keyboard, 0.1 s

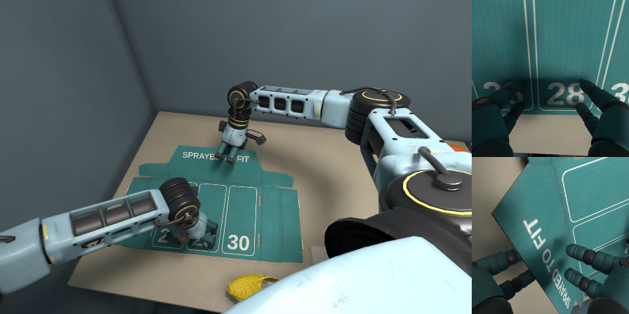R -20 584 445, -19 96 -21, -38 -26 -89, 37, tips 19 -27 111, 19 26 110, -19 26 110, -19 -26 110. L -114 628 210, -1 100 0, 100 1 -9, 79, tips 20 49 130, 19 -47 131, -19 -48 131, -19 47 131. Base. Head -34 52. Camera 644, 0 79 61, 100 0 0

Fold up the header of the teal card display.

R> d2 r4 s9 q3 l1 x2 L> x1
